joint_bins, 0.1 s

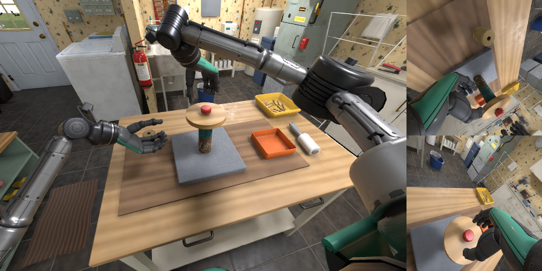R joints 93 31 -77 88 53 -116 101, 552 -173 307, -1 0 -100, 55 -84 0, 66, tips 15 7 124, 21 88 125, 4 88 125, -12 88 122, -27 90 109. L joints 36 24 -30 99 72 -71 135, 520 -24 222, 20 -98 3, -12 0 99, 42, tips 15 -18 124, 21 -75 125, 4 -76 126, -12 -76 122, -27 -78 109. Torso joints 348. Base. Head -19 40. Camera 96 -27 553, 70 -25 -67, -32 -95 1

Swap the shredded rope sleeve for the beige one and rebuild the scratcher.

130 134 121 132 132 134 131 159 128 132 128 128 124 128 128 123 128 128 124 128 128 124 128 128 128 128 128 128 128 129 111 128 128 128 128 128 128 128 128 128 128 128 128 128 128 128 127 128 128 128 128 128
